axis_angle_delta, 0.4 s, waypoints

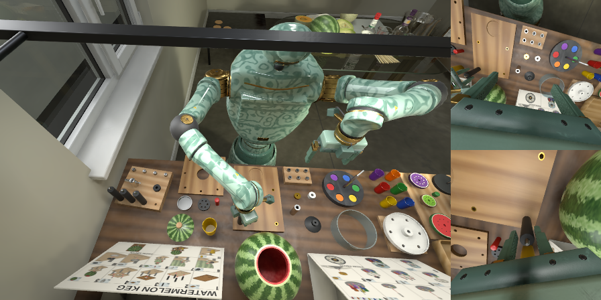R 584 -115 110, 0 0 -100, 90 44 0, 35. L 454 142 327, 0 0 -100, 0 100 0, 110. Base. Camera 810 -176 877, -56 -2 -83, -5 100 1

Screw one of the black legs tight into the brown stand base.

right position: 0.0 0.0 0.0; rotation: 0.02 0.01 1.00 3.1; gripper: 1.4
left position: 0.0 0.0 0.0
base: 0.0 0.0 0.0
